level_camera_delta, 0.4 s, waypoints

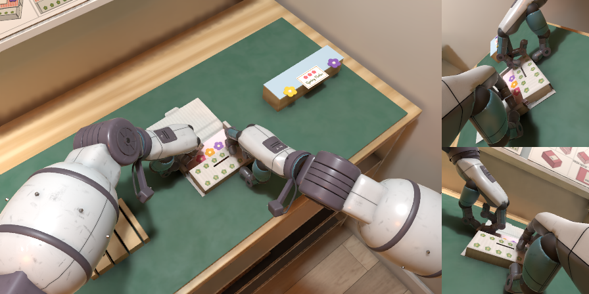R 21 750 438, -37 90 21, -45 -38 81, 16, tips 24 33 134, 25 84 135, 9 54 93. L -110 757 440, -5 99 14, -77 5 -63, 0, tips 24 -43 133, 27 -68 135, 9 -55 79. Base. Camera 1579, -2 84 54, 100 2 0

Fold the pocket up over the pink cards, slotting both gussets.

R498505501494499496501t500500500i499500501m500500500 L500506499500500501501t501487493i502510496m500500500 B500500500
